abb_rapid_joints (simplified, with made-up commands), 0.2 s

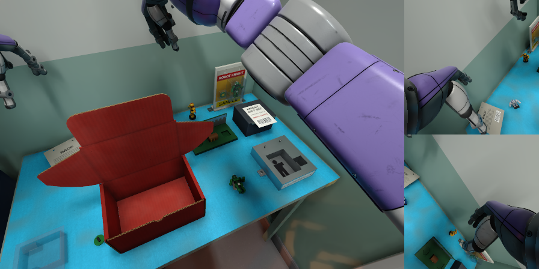R joints 110 -3 -51 45 40 -91 4, 660 1 353, -2 -32 -95, 89 43 -17, 43, tips 15 18 125, 24 76 126, 7 75 126, -10 40 66. L joints 147 64 -123 99 84 -53 33, 564 316 321, 5 0 -100, -99 9 -5, 96, tips 15 12 123, 23 -106 124, 6 -106 125, -10 -40 66. Torso joints 468. Base. Head -8 47. Camera 147 -11 556, 68 -9 -73, -14 -99 0
T_ROB_R: MoveAbsJ [110.1,-3.5,-50.8,45.3,39.7,-91.0,3.9], v10, fine, tool0;
T_ROB_R: g_MoveTo 42.8;
T_ROB_R: Set_thumb [15.1,17.7,124.7];
T_ROB_R: Set_index [23.5,75.8,126.0];
T_ROB_R: Set_middle [6.7,75.2,125.6];
T_ROB_R: Set_ring [-9.8,40.2,65.8];
T_ROB_L: MoveAbsJ [147.0,64.2,-122.9,99.4,84.1,-52.6,32.8], v10, fine, tool0;
T_ROB_L: g_MoveTo 96.0;
T_ROB_L: Set_thumb [15.0,12.3,123.0];
T_ROB_L: Set_index [23.2,-105.6,124.3];
T_ROB_L: Set_middle [5.9,-106.2,125.3];
T_ROB_L: Set_ring [-10.0,-40.5,66.2];
Set_torso [468.4];
Set_base [0.0,0.0,0.0];
Set_head [-8.0,46.9];

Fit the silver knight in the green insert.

T_ROB_R: MoveAbsJ [110.1,-3.5,-50.8,45.3,39.7,-91.0,3.8], v300, fine, tool0;
T_ROB_R: Set_thumb [15.8,17.6,124.8];
T_ROB_R: Set_index [23.5,75.7,126.0];
T_ROB_R: Set_middle [6.7,75.3,125.6];
T_ROB_R: Set_ring [-9.8,40.2,65.9];
T_ROB_L: MoveAbsJ [147.0,64.1,-122.9,99.4,84.0,-52.6,32.9], v300, fine, tool0;
T_ROB_L: Set_thumb [15.0,12.0,123.1];
T_ROB_L: Set_index [23.3,-105.6,124.3];
T_ROB_L: Set_ring [-10.1,-39.7,66.2];
Set_base [-5.6,22.7,-5.9];
